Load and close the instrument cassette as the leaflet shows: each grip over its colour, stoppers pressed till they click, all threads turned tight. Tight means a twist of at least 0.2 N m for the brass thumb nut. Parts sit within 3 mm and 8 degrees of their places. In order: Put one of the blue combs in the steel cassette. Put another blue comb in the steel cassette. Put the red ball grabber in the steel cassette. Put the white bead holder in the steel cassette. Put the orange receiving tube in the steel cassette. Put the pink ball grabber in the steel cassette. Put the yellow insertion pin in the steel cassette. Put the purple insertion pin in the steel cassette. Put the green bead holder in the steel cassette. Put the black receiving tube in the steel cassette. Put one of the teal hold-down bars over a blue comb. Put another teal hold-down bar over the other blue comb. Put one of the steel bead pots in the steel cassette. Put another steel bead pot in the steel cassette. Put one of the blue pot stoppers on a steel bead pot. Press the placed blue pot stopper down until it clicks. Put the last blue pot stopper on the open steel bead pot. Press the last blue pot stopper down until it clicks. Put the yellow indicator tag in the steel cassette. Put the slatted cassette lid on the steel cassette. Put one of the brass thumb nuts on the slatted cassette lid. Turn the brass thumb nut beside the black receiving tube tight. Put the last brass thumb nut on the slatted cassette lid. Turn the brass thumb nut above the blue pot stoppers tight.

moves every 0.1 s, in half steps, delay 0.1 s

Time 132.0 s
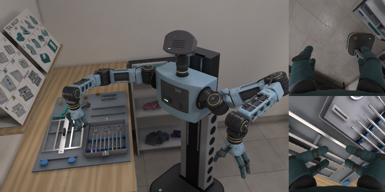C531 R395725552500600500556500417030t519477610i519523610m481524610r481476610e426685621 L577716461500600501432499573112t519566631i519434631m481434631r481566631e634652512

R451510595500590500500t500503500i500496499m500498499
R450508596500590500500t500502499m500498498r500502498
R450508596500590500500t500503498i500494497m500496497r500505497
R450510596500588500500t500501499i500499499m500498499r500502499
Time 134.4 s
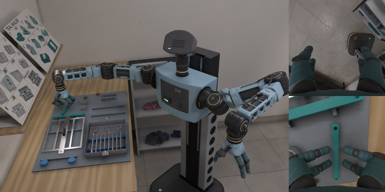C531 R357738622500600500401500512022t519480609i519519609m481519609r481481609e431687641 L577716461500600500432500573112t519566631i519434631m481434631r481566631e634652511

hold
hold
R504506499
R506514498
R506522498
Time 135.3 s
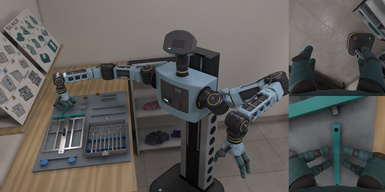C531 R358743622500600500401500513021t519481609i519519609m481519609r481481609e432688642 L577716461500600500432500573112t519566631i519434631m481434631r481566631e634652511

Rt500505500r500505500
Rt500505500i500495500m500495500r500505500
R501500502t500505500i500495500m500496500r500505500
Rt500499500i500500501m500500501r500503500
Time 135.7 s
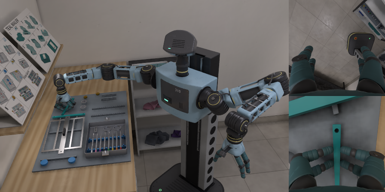C531 R358744622500600500401500513011t519487609i519514609m481514609r481486609e432688642 L577716461500600500432500573112t519566631i519434631m481434631r481566631e634652511

Rt500501498i500498498m500498498r500502498
Rt500503497i500496496m500496496r500504496
R500498500t500504497i500493495m500494495r500506495
R502486499i500494496r500506496
R505470497500498500500m500495497
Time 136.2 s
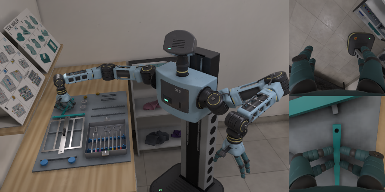C531 R358744622500600500401500513009t519487608i519513608m481513608r481487608e432688642 L577716461500600500432500573112t519566631i519434631m481434631r481566631e634652511

R521448481500488500500i500495497r500505497
R539434461500478500500
R561438433500464500500t500503499
R577450415500456500500
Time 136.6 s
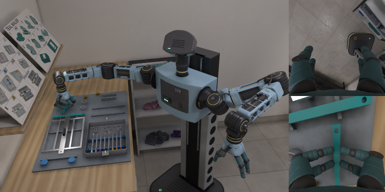C531 R361736618500600500400500506009t519487608i519513608m481513608r481487608e433686645 L577716461500600500432500573112t519566631i519434631m481434631r481566631e634652511

R590468401500448500500
R595480395500446500500
R597488394499444498500
R598492393499444498500e498496497
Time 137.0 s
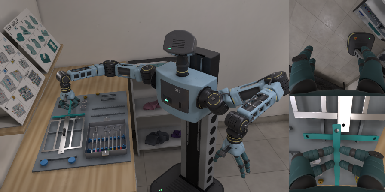C531 R374731603499600501402499479009t519487608i519513608m481513608r481487608e435686649 L577716461500600500432500573112t519566631i519434631m481434631r481566631e634652511

R598494393498444497500e492498489
R598494393499444498500e487498478
R597494391499442498500e484500470
R596494392499442498500e480504458
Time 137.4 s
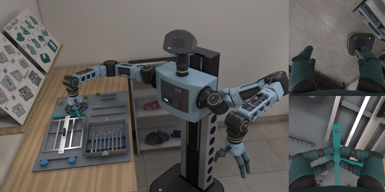C531 R389730586499600500413499450009t519487608i519513608m481513608r481487608e434686646 L577716461500600500432500573112t519566631i519434631m481434631r481566631e634652511

R597494394501442497500e477504450
R597494394501444497500
R597494394499444498500
R597494394499444498500
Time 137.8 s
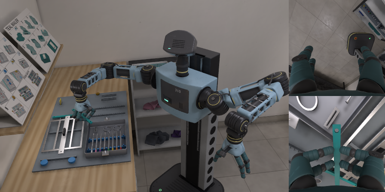C531 R404729568499600501433500426009t519487608i519513608m481513608r481487608e430686638 L577716461500600500432500573112t519566631i519434631m481434631r481566631e634652511

R597494394499444498500
R597494394499444498500
R595494395499444498500
R595494395499444498500e491498399
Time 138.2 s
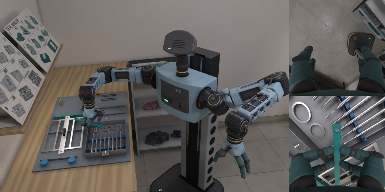C531 R419729551500600501459500409009t519487608i519513608m481513608r481487608e427688624 L577716461500600500432500573112t519566631i519434631m481434631r481566631e634652511

R595496395499444498500
R593498396499444498500
R590508401497448499500
R583518409497452499500
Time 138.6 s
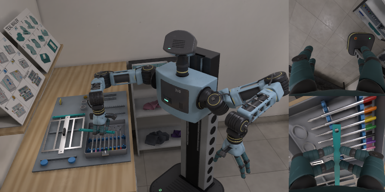C531 R434728534500600501489501401009t519487608i519513608m481513608r481487608e427687606 L577716461500600500432500573112t519566631i519434631m481434631r481566631e634652511

R563528432498464501500
R541532457498476501500
R521524481
hold
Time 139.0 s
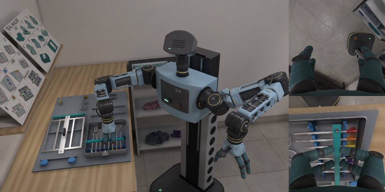C531 R443732524500600501507501400009t519487608i519513608m481513608r481487608e429689598 L577716460500600501432499573112t519566631i519434631m481434631r481566631e634652512

hold
hold
hold
R500500493
